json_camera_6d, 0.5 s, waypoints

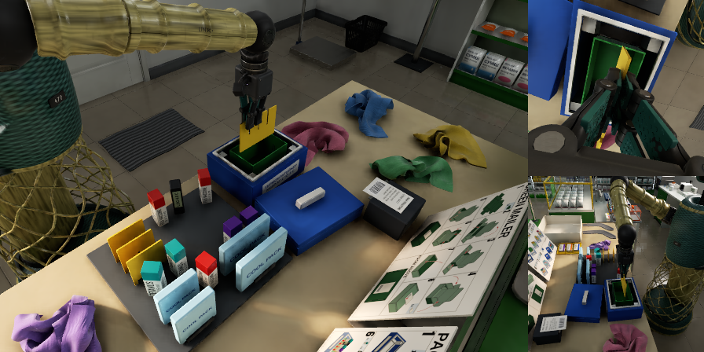R -32 -149 930, -6 72 69, -72 -51 47, 2. Base. Camera 756, 6 -72 -69
{"arm": {"position": [-0.032, -0.149, 0.930], "rotation": [-0.691, 0.471, -0.548, -0.720, -0.513, 0.467], "gripper": 0.002}, "base": [0.000, 0.000, 0.000]}

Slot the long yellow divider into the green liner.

{"arm": {"position": [-0.028, -0.146, 0.936], "rotation": [-0.692, 0.478, -0.541, -0.720, -0.511, 0.470], "gripper": 0.000}, "base": [0.000, 0.000, 0.001]}
